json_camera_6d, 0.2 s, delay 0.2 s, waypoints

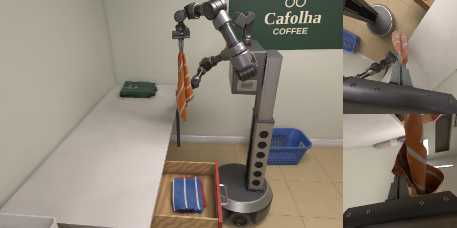R 57 -127 1827, -37 41 -83, 93 13 -35, 2. L 67 -437 1598, 5 89 46, -98 14 -17, 2. Base. Camera 1723, -4 -89 -46
{"right": {"position": [0.057, -0.127, 1.827], "rotation": [0.032, 0.902, 0.430, 0.928, 0.133, -0.347], "gripper": 0.002}, "left": {"position": [0.067, -0.437, 1.598], "rotation": [0.212, 0.438, -0.873, -0.976, 0.141, -0.166], "gripper": 0.002}, "base": [0.000, 0.000, 0.000]}

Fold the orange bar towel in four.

{"right": {"position": [0.057, -0.127, 1.826], "rotation": [0.033, 0.900, 0.435, 0.924, 0.138, -0.356], "gripper": 0.000}, "left": {"position": [0.067, -0.438, 1.598], "rotation": [0.211, 0.438, -0.874, -0.976, 0.141, -0.165], "gripper": 0.000}, "base": [0.000, 0.000, 0.000]}
